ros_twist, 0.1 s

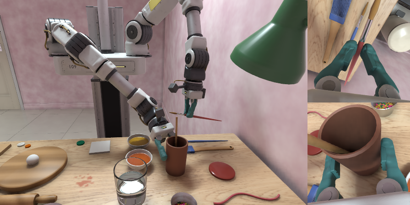R 519 276 57, 82 37 -44, 42 -91 0, 60. L 382 355 122, 7 -9 -99, -99 -15 -5, 6. Camera 956 171 380, -93 9 -35, 9 100 1

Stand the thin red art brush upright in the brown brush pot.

right_twist: {linear: {x: 0.000, y: 0.000, z: 0.000}, angular: {x: 0.00, y: 0.00, z: 0.00}}
right_gripper: {position: 0.050}
left_twist: {linear: {x: 0.130, y: -0.015, z: 0.156}, angular: {x: -0.77, y: -0.26, z: 0.49}}
left_gripper: {position: 0.004}
